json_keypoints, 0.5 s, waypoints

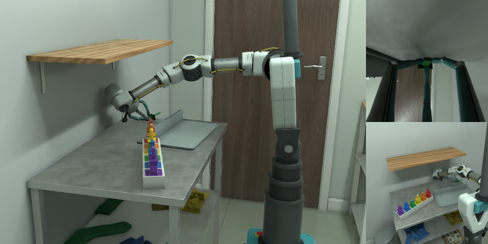R 692 -321 21, -29 -78 -55, 75 -54 37, 20, tips 0 -17 200, 17 11 200, -10 6 199. Base. Camera 93 1641 567, 20 -94 -27, -98 -21 1
{"arm": {"points": [727.1, -227.7, 87.3, 676.9, -310.3, 13.5, 707.0, -332.0, 28.2], "thumb": [0.0, -17.3, 199.7], "index": [16.6, 10.9, 200.1], "middle": [-10.4, 5.8, 199.2]}, "base": [0.0, 0.0, 0.000]}

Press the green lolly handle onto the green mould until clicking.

{"arm": {"points": [727.1, -226.8, 96.6, 684.4, -314.9, 26.5, 699.5, -325.8, 33.8], "thumb": [0.0, -1.3, 194.7], "index": [0.4, -2.9, 193.6], "middle": [2.6, -1.4, 193.1]}, "base": [-0.1, -0.2, 0.000]}
